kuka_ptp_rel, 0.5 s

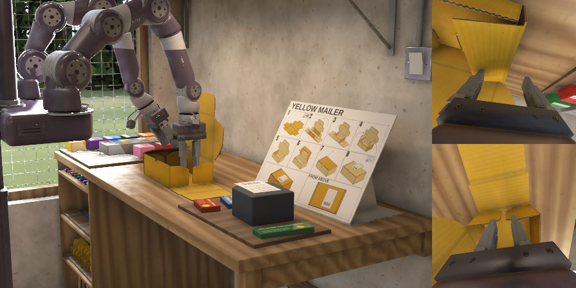R joints -10 44 15 100 0 21 -77, 449 -117 928, 1 0 -100, -100 5 -1, 31. L joints -11 21 48 98 -7 -17 18, 481 103 954, 50 -13 -86, 4 99 -13, 82. Torso joints 800. Base. Camera -375 -1799 1316, 47 86 -17, 88 -48 0

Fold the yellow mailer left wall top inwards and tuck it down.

R: GRIP(33.5)
L: PTP_REL {A1 -5.32, A2 6.98, A3 0.64, A4 -4.52, A5 18.72, A6 -2.63, A7 -15.10}
L: GRIP(40.2)
